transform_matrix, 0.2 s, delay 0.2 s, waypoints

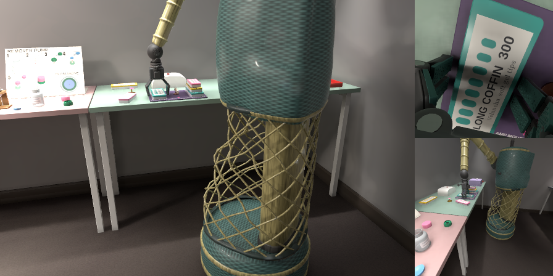R 658 -51 820, 0 0 -100, -67 -74 0, 96. Base. Camera -578 1273 1233, 53 -77 -36, -83 -56 -1
matrix: 0.742 -0.671 -0.001 0.658 -0.671 -0.742 -0.004 -0.051 0.002 0.004 -1.000 0.820; gripper: 0.096
base: 0.000 0.000 0.000

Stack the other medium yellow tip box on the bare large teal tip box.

matrix: 0.742 -0.670 0.002 0.659 -0.670 -0.742 -0.002 -0.051 0.003 0.000 -1.000 0.824
base: 0.001 0.000 0.000
